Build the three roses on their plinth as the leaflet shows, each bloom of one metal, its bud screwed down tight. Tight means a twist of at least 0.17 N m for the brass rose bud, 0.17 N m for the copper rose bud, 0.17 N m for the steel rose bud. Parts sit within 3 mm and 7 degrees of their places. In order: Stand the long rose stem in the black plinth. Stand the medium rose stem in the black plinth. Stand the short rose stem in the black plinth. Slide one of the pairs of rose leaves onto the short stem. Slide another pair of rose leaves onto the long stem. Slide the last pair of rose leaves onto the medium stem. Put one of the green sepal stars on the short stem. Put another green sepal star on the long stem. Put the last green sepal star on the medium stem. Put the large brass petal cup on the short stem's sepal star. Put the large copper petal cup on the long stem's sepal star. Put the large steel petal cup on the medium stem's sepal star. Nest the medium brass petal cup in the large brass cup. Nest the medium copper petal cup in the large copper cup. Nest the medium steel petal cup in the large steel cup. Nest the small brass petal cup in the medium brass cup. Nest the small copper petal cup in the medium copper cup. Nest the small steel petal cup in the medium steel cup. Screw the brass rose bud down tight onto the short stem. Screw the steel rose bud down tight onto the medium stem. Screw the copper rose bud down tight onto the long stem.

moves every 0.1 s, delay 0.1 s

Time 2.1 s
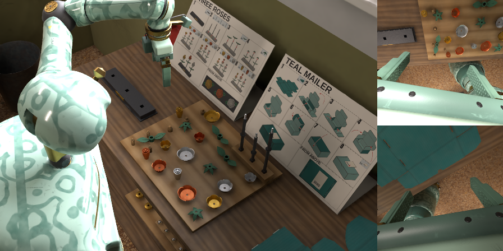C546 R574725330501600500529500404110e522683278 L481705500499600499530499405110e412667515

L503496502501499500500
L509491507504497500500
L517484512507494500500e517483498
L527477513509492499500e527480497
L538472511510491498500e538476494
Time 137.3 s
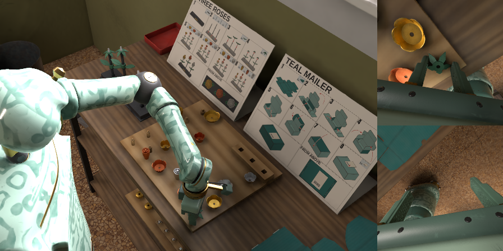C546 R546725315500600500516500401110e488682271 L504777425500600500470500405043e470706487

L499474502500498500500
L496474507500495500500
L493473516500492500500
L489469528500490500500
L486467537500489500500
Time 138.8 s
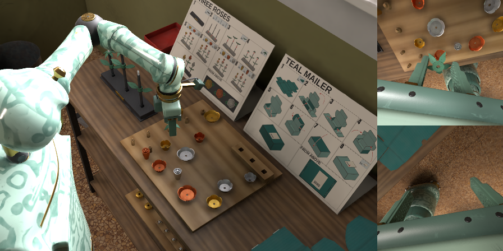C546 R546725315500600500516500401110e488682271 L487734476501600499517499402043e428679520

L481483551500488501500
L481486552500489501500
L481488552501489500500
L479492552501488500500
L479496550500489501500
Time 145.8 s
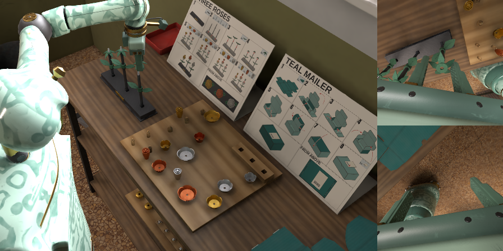C546 R546725315501600500516500401110e488682271 L460729539500600500505500400043e391680520

hold
L497504498
L494509496
L494511497500500501500
L495511498
L498509499
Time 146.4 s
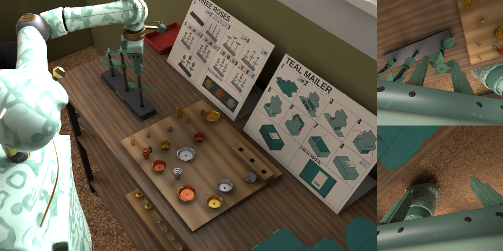C546 R546725315501600500516500401110e488682272 L459732538500600500504500400043e389680519

L499506500
L500504500
L500505500
L500507499
L499508500
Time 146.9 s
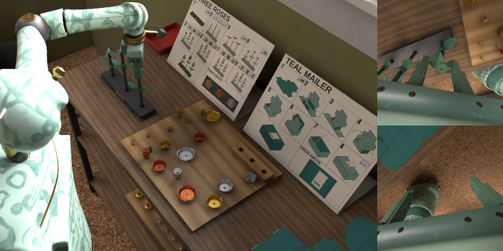C546 R546725315501600500516500401110e488682271 L459736537499600500504500400043e389680519

L499509500
L500508500
L500505500
hold
hold
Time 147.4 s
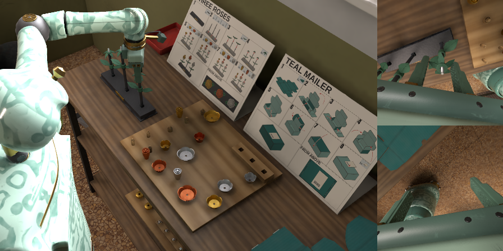C546 R546725315501600500516500401110e488682271 L459740537499600500504500400043e389680519

L500500500500501500531
hold
hold
hold
L499493499
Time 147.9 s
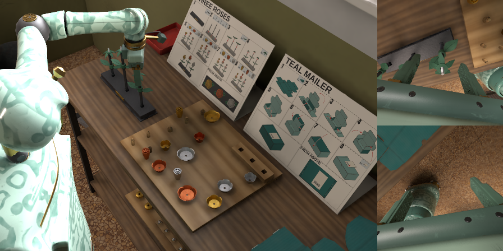C546 R546725315500600500516500401110e488682271 L459740537499600500504500400074e389680519

L499481499
L501476500
L504480500500502500500
L513492498500504500500
L525505496500506500500
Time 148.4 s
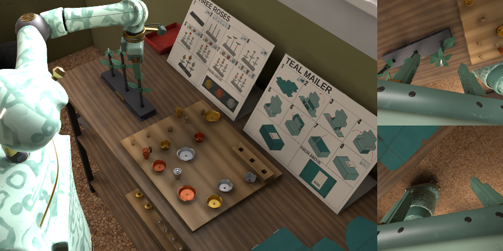C546 R546725315501600500516500401110e488682271 L459732537499600500502500400074e390679519

L536515494500507500500
L543521492500508500500
L546523491500508500500
L546524490501508499500
L546524490501508499500
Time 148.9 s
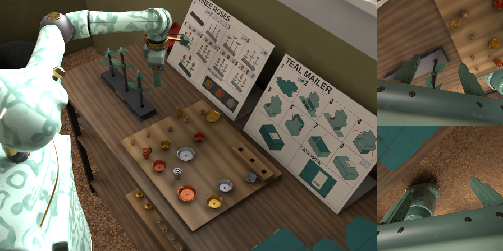C546 R546725315501600500516500401110e488682272 L478740534499600500489499401074e408681522

L546524490500508499500e546506495
L546524489500508499500
L546524490501507499500
L544526490501507499500
L543527490500508499500
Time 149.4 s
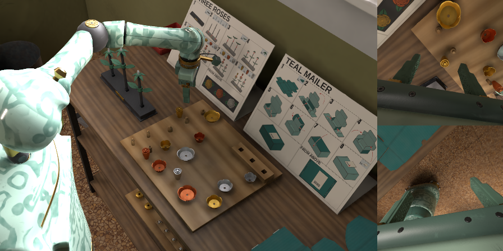C546 R546725315501600500516500401110e488682271 L503754529499600500475500403074e434686518

L538525491500508499500
L529520493501508499500
L518513496501506498500
hold
L501500501
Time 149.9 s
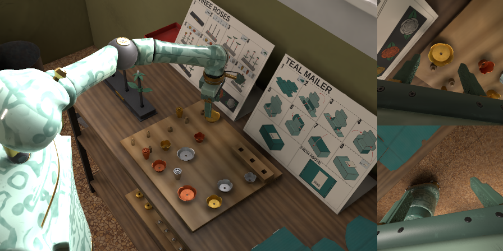C546 R546725315500600500516500401110e488682271 L521766524499600500462499408074e453693508

hold
hold
hold
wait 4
L498507500
L497515499500499500500
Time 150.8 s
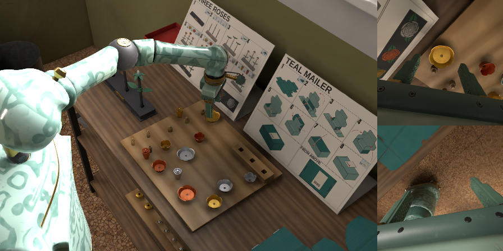C546 R546725315500600500516500401110e488683271 L521766524500600500462500408074e453693508

L497518498
L498517498500499500500
L499514499
L499510500
hold
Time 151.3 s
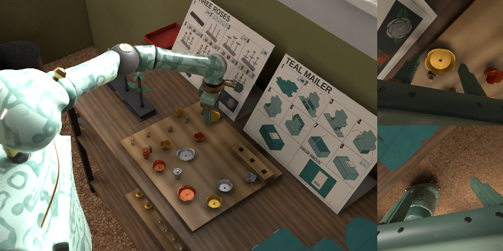C546 R546725315500600500516500401110e488683271 L520774524500600500463500407074e453697507

hold
L500499500
hold
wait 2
L499500500500500500460
L499500500500500500460
